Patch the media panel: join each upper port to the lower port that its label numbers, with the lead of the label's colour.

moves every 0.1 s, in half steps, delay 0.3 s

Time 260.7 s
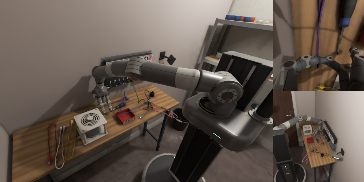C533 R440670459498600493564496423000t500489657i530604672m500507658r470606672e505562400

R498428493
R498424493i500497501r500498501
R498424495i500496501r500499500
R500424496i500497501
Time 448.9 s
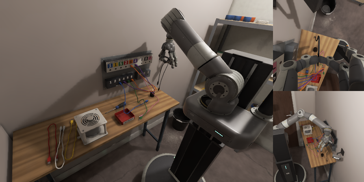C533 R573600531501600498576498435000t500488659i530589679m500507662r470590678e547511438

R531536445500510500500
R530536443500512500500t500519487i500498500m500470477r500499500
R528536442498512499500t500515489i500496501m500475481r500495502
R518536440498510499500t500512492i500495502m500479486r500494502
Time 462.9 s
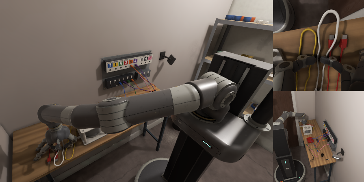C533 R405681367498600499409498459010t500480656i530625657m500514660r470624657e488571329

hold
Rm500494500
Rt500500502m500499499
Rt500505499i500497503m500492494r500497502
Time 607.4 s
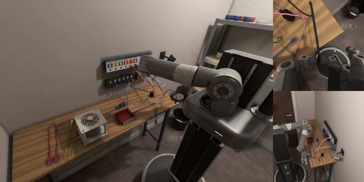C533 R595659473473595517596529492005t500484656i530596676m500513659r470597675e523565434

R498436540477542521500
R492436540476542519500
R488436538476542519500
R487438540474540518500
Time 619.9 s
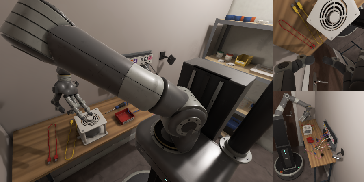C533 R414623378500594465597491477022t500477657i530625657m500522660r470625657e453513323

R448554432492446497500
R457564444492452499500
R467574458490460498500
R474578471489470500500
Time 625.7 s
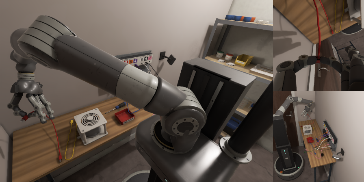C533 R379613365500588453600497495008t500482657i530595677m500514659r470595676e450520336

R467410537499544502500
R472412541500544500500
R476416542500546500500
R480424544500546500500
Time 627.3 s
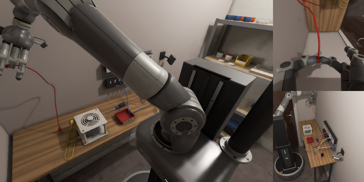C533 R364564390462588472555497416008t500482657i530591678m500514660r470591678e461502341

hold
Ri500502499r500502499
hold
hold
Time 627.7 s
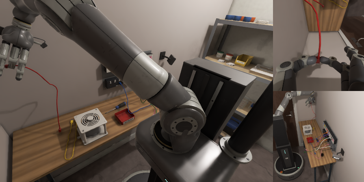C533 R364564390462588472555497416009t500482657i530592677m500514660r470592678e462502340

hold
hold
hold
hold
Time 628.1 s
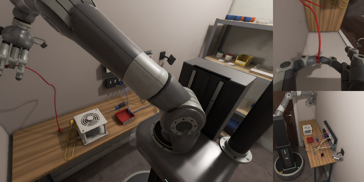C533 R364564390462588472555497416009t500482657i530594677m500514660r470593677e462502340

hold
hold
hold
hold
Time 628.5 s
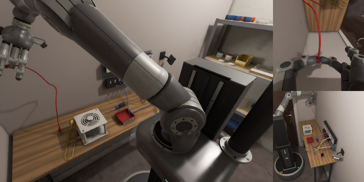C533 R364564390462588472555497416009t500482657i530594677m500514660r470594677e462502340

R492490504500496500500
R484478509500494500500
R480482514500494500500
R477490515500494500500
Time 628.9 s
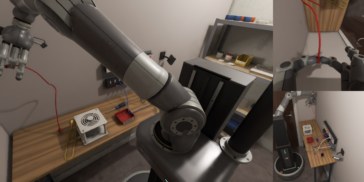C533 R364564390462588472555497416009t500482657i530594677m500514660r470594677e462502340

R475496514
R479502516
R488502510
hold
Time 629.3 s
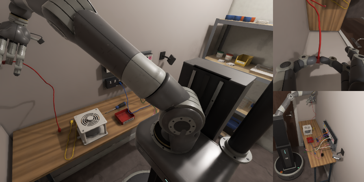C533 R360560393464588471559497419009t500482657i530594677m500514660r470594677e460507348

hold
hold
hold
hold
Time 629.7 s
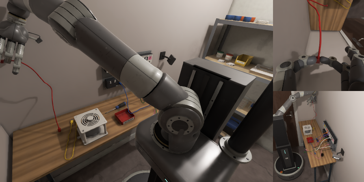C533 R357561395464588470559497419009t500482657i530594677m500514660r470594677e458511353

R502486501
R502470501
R502464501
R502466501
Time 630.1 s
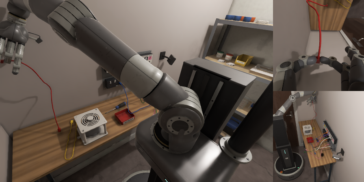C533 R357561395464588470559497419009t500482657i530594677m500514660r470594677e458511353

R502468501
R502470501
R502482501
hold
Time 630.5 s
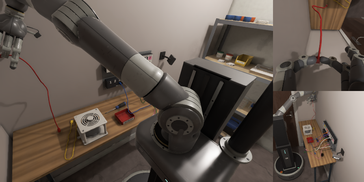C533 R358554395463588471559497419009t500482657i530594677m500514660r470594677e460511356

hold
hold
hold
hold
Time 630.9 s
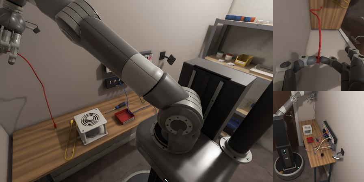C533 R358550395463588471559497419009t500482657i530594677m500514660r470594677e460511358

Rt500509494m500487494r500501500
hold
hold
hold
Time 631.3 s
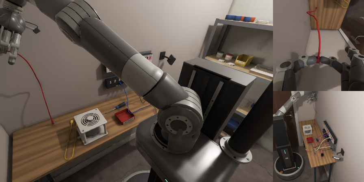C533 R358550395463588470559497419009t500482657i530594677m500514660r470594677e460511358

hold
hold
hold
hold
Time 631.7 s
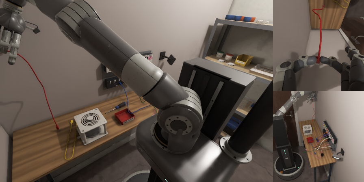C533 R358550395463588470559497419009t500482657i530594677m500514660r470595677e460511358

hold
hold
hold
hold
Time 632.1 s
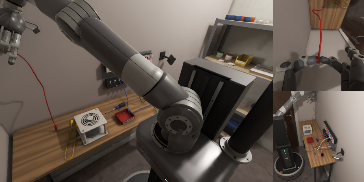C533 R358550395463588470559497419009t500482657i530594677m500514660r470595677e460511358

hold
hold
hold
hold
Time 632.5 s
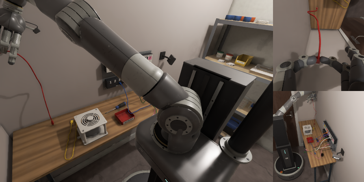C533 R358550395463588470559497419009t500482657i530594677m500514660r470595677e460511358

hold
hold
hold
hold
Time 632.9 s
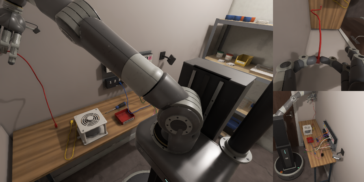C533 R358550395463588470559497419009t500482657i530594677m500514660r470595677e460511358

hold
hold
hold
hold
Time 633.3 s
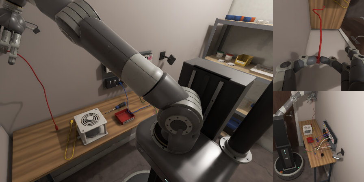C533 R358550395463588470559497419009t500482657i530594677m500514660r470595677e460511358

hold
hold
hold
R516512508500506500500
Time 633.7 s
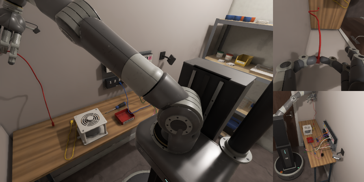C533 R358550395463588470559497419009t500482657i530594677m500514660r470595677e460511358

R535524519500514500500
R553530530502518501500t500510494i500501500
R565534539502522501500t500512492m500483491
R573536546502524501500t500514490m500479488
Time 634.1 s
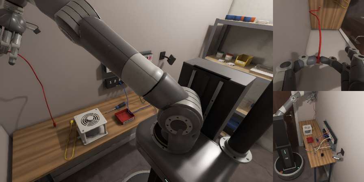C533 R359551396463588471558497418009t500482657i530594677m500514660r470595677e461509356

R578534550503524499500t500516489m500476486
R579530551501526498500t500518488m500474483
R581528553501526498500t500519487m500471481
R581528553503526499500
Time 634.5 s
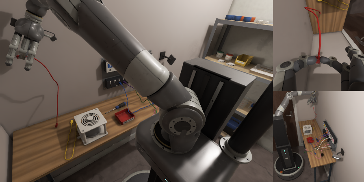C533 R372559404458588478544498410008t500483657i530595676m500514660r470595677e465498344

R579528552503526499500
R579530551503526499500
R579532551501526498500e505494491
R579536551501526498500
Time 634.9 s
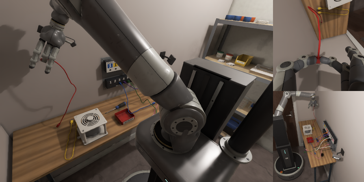C533 R390565416454588487525499403008t500483657i530595676m500514660r470595677e470492340

R578538548503526499500t500518487i500499500m500473482
R578540548503526499500t500515490i500498501m500478487r500499500
R579542546501526498500t500516489i500499500m500475485
R579546546501528498500m500476485r500499500
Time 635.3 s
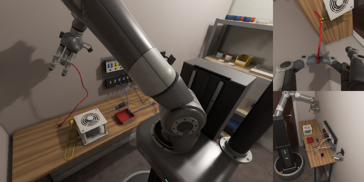C533 R408573428453588497505499400008t500483657i530595676m500514660r470595677e472491339

R576548543503528499500t500513491i500496501m500481489r500496501
R573550540503526499500t500510494m500486493e485516512
R575554538501526498500t500512492i500499501m500483491r500499500
R572558537501526498500t500509494m500487494
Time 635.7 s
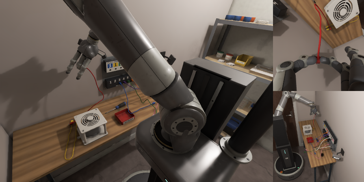C533 R425582439453588507484500401008t500483657i530593677m500514660r470593677e472491340

R570560535503526499500t500510494i500502499m500486493r500503499
R571562533503526499500t500512492i500502499m500482490
R571562533501526498500t500514491m500479488r500503499
R569564534501526498500t500516489i500502499m500476485e483534534
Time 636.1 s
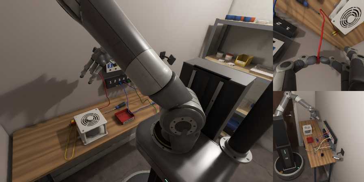C533 R442594448456588517465501406008t500483657i530592678m500514660r470591677e469494345

R567566533501526498500t500517488m500474483e481540535
R564566534503526499500t500516489m500477485
R563568538503526499500t500517488m500474483
R559570541501526498500t500519486m500471480
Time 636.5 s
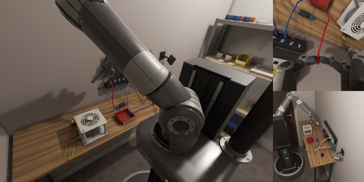C533 R458609455461588526447502415008t500483657i530593677m500514660r470594677e466500352

R555572542501526498500
R542568541503524499500t500521486m500469480
R525562543503518499500
R506550543501512498500e490552533
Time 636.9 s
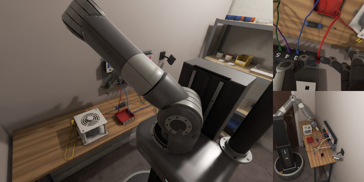C533 R472624464468588534431503428008t500483657i530594676m500514660r470594676e463510363

R489534536e492542523
R483520523
R490506509
Rt500519487m500471481
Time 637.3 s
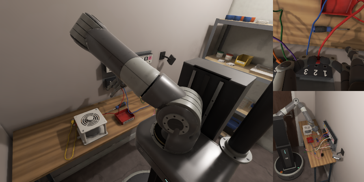C533 R478638474474588539421504438008t500483657i530594676m500514660r470594676e462521373

Rt500516489i500497501m500475485r500497501
Rt500513492i500493503m500480490r500493503
Rt500510494i500495502m500485493r500495502
Ri500499500r500499500
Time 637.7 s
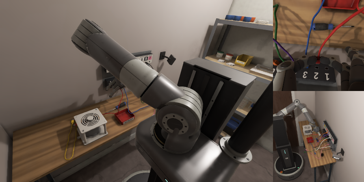C533 R476640477474589539421504439008t500483657i530594676m500514661r470594676e461525374

R501498503t500511493i500503499r500503499
hold
Ri500504499r500504499
hold
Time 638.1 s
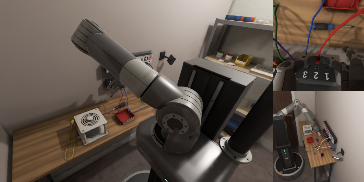C533 R475640477474588539421504439008t500483657i530589678m500514661r470589678e461525374

hold
Ri500515492r500514492
Ri500519489r500519489
Ri500519489r500519489
Ri500518487r500518487
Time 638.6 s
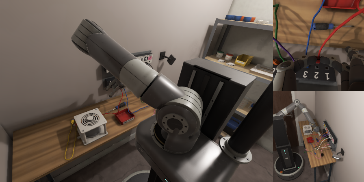C533 R476640477474588539421504439008t500483657i530594677m500514661r470594677e461525374

Ri500515488r500515489
Ri500511491r500511491
hold
hold
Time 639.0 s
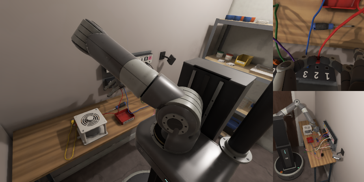C533 R476640477474588539421504439008t500483657i530615665m500514661r470615665e461525374

hold
R489498513496498500500
R480498527490496498500
R481498529490496498500
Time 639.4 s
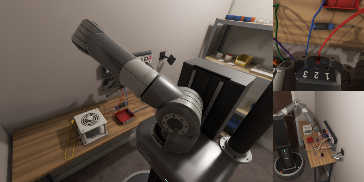C533 R476640477474588539421504439008t500483657i530626655m500514661r470625656e461525374

R485500522
R488498515
R489498513
R491500514
